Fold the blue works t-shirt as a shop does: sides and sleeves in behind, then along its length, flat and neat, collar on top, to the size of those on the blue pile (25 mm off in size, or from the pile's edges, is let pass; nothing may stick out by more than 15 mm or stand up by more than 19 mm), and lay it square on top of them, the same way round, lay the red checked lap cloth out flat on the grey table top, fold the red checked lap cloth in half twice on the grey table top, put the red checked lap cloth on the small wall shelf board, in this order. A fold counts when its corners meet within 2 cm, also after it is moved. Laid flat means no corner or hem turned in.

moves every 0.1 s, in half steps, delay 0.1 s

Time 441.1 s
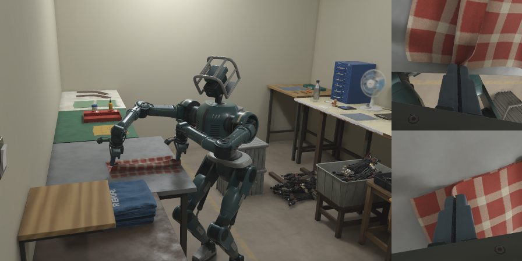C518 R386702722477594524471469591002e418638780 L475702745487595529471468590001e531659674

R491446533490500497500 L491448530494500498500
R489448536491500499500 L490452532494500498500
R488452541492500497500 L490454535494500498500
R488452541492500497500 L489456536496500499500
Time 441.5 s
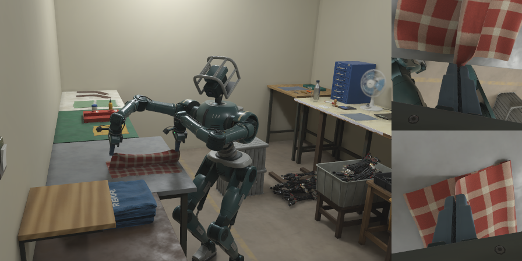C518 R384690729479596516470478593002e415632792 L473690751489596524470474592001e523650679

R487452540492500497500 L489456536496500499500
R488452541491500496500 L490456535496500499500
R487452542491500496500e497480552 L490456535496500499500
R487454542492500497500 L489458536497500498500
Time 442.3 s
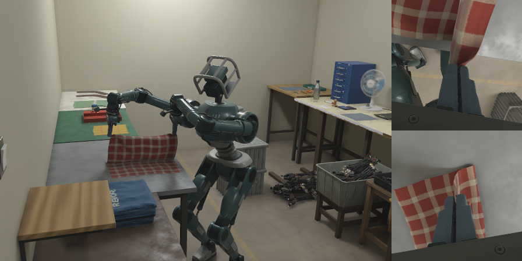C518 R378670748484599504469491595002e412626815 L468672767491598518470480593001e510636695

R487472557492500497500 L489480539
R487472557494500498500 L488480538
R486478554494500498500 L487484535
R491502555 L491502526
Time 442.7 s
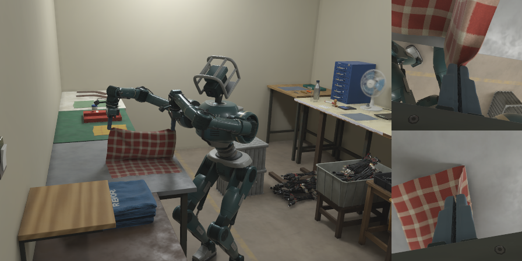C518 R375664760485599498469497595002e413627828 L465667775491598518470480593001e506633703

R493526554 L495522514
R495540548 L497534508e496510502
R498546545 L498536506e497508500
R501552540 L499536504
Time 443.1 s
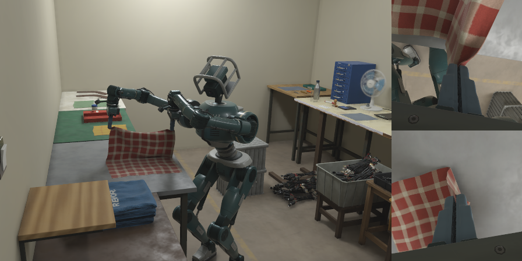C518 R374668772486599496469499595002e414632838 L464671779491598518470480593001e504633706

R501554533 L500536503
R501546523 L499530502
R501532513 L500520500
R501514506 L500510500
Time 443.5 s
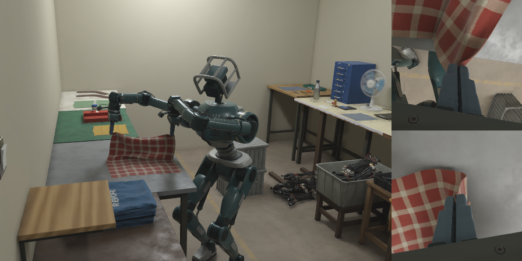C518 R374679779486599496469499595002e415638846 L464678780491598518470480593001e504636705

hold
R500500500
hold
hold
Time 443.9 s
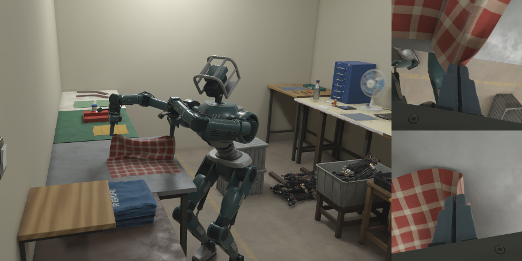C518 R374680780486599496469499595002e415639847 L464679780491598518470480593001e503637705

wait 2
R500506493 L502504497
R503514482502500501500 L503508492
R504522471503500502500 L503512485
R505526462503500502500e490488469 L504516483
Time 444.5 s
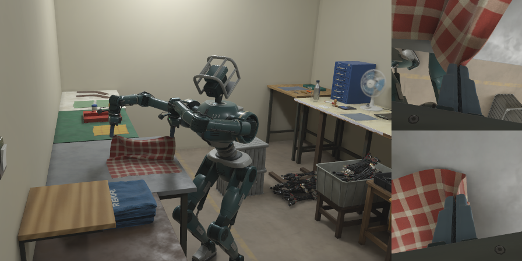C518 R375683776485599498469498595002e414639844 L464681778491598518470480593001e504638703

R505530459504500501500e489486463 L506520482
R506530457506500502500 L506520482
R506532457505500503500 L506518482
R505530459505500503500 L507518480
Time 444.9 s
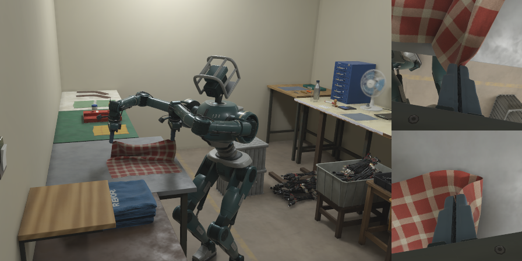C518 R376689768484599502469494595002e412637838 L465685775491598518470480593001e505640700

R507528459 L507518480
R508528457506498502500 L506520477
R508522454508500503500 L508520471502500501500
R509518453508500503500 L510520465503500502500
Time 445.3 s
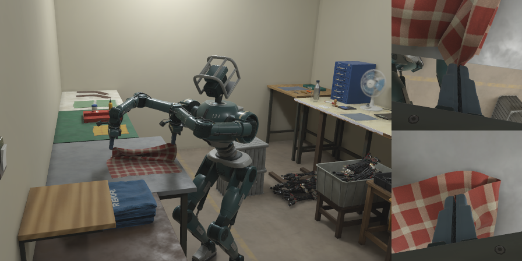C518 R377695759482598506469489594002e410636828 L467689770491598519470480593001e508642696

R512516452506500502500 L512520466506500502500
R511516454506500502500 L510520468506500502500
R509516453508500503500 L510520465504500501500
R509516453508500503500 L510522465504500501500
